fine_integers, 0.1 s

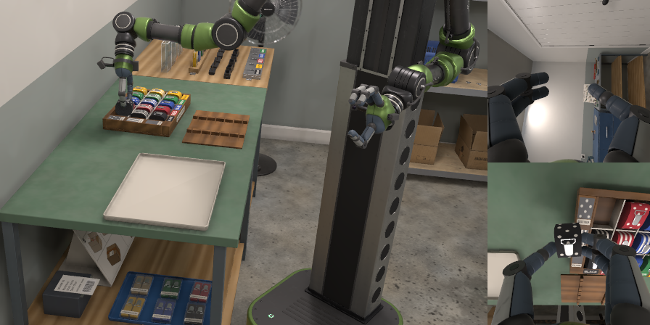R 377 -648 122, -1 0 -100, -74 -67 1, 33, tips 0 -26 145, 12 25 146, -12 25 147. L 440 220 349, 98 -6 16, 17 11 -98, 55, tips 0 37 135, 12 -35 135, -12 -36 136. Base. Camera 1587 831 845, -70 -56 -44, -65 76 7
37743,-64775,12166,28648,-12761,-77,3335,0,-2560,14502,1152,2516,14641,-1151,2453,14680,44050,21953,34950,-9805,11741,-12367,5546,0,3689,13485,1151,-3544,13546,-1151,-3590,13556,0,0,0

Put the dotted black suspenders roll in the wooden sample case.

33853,-71227,11667,27592,-14742,-44,1834,0,-1646,14249,1151,1739,14449,-1152,1615,14428,44050,21948,34952,-9816,11733,-12363,5519,0,3687,13444,1151,-3571,13552,-1151,-3631,13558,-6,-3,-2
